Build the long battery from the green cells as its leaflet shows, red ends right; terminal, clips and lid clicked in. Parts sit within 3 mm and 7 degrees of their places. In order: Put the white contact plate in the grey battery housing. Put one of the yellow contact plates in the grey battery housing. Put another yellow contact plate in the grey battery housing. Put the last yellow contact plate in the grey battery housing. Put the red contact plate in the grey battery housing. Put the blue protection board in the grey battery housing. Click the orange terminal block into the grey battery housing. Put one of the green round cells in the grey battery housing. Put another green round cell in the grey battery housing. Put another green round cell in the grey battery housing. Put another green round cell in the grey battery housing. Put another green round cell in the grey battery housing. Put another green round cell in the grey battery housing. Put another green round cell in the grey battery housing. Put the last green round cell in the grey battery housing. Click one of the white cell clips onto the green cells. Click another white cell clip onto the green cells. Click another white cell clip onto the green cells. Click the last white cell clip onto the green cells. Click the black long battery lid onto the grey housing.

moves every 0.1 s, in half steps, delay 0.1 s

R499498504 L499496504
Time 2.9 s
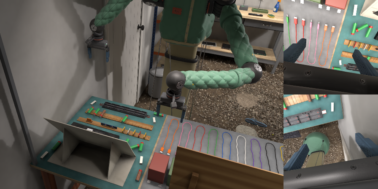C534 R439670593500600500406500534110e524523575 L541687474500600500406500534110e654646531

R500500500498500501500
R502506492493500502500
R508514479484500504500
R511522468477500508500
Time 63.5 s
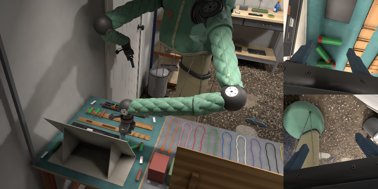C534 R490731701524596515465494593110e450612592 L488737488501600500535500593079e604640460

hold
L501502502500498500500
L499510502499494502500
L500520500499492502500
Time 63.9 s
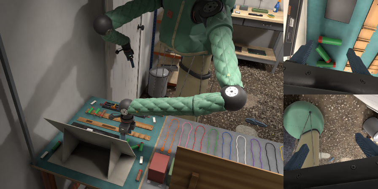C534 R490731701524596515465494593110e450612592 L488738488501600500535500594079e604640460

L502530499499492502500
L502530501500492500500
L501524502
L499512502
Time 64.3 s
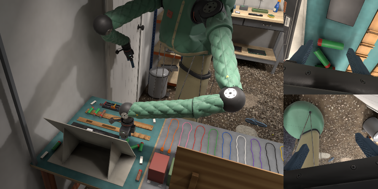C534 R490731701524596515465494593110e450612592 L489744488500600500530500596079e604643461

L501504502
hold
hold
hold
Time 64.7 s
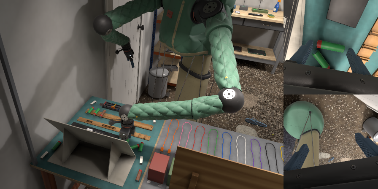C534 R490731701524596515465494593110e450612592 L489746488500600500529500596079e604644462

L499496502499500502460
L499496502499500502460
L501496502498500499460
L501496502498500499490
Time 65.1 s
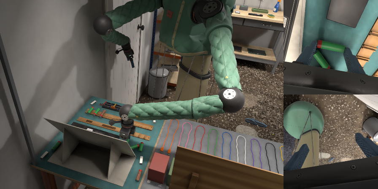C534 R490731701524596515465494593110e450612592 L489746488499600500529500596064e604644462

L499496502500500500490
L499496502500500500490
hold
hold
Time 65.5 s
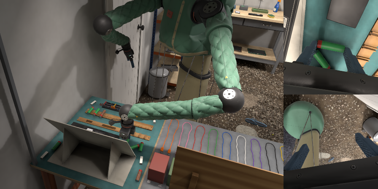C534 R490731701524596515465494593110e450612592 L488746487500600500529500596063e604644462

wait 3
L501482502
L503466505500502500500
L506450518500510500500
L511444536500522500500e496478491
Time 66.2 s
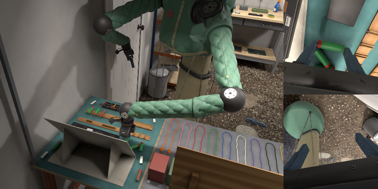C534 R490731701524596515465494593110e450612592 L489742488500600500530500595063e604643461

L518454565500542500500
L524472589500560500500
L531492611501574498500
L532498616500580500500
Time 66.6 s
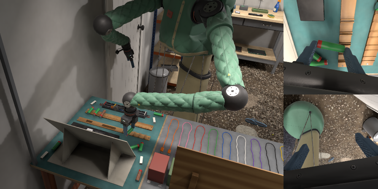C534 R490731701524596515465494593110e450612593 L493734502499600500560501580063e605639460

L535502625500584500500
L536502623500584500500e463512507
L535502621501582498500e455512507
L533500618501580498500e452514508
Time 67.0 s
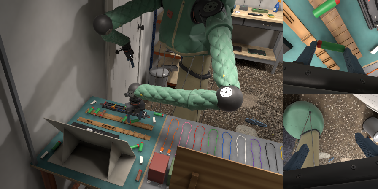C534 R490731701524596515465494593110e450611592 L499735526499600500595501533063e601641461

L531502610502572499500e453518513
L527502596502564501500e456516511
L523506576500552500500
L517508560500540500500
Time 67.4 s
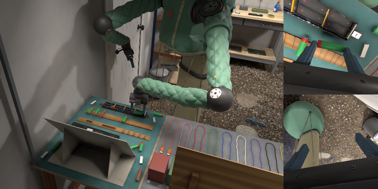C534 R490731701524596515465494593110e450611592 L505736548500600501599500483063e592644463

L511510538500526500500
L508512525500514500500
hold
hold
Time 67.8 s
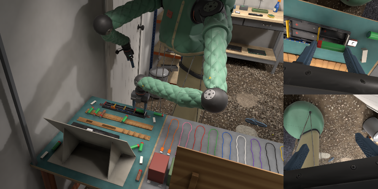C534 R490731701524596515465494593110e450611592 L507739555500600501594500467063e587647465

L499498502500500500500
hold
hold
L501508502
L502518501
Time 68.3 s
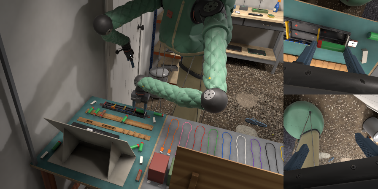C534 R490731701524596515465494593110e450611592 L507739555500600501594500467063e587647465

L502522501498500501500
L499518502
L501510504
L501502502500500500516
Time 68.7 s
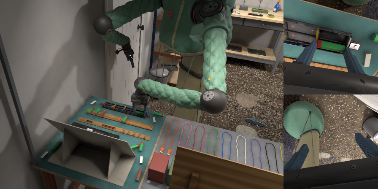C534 R490731701524596515465494593110e450611592 L507744554500600500594500467063e587649466

hold
hold
hold
hold
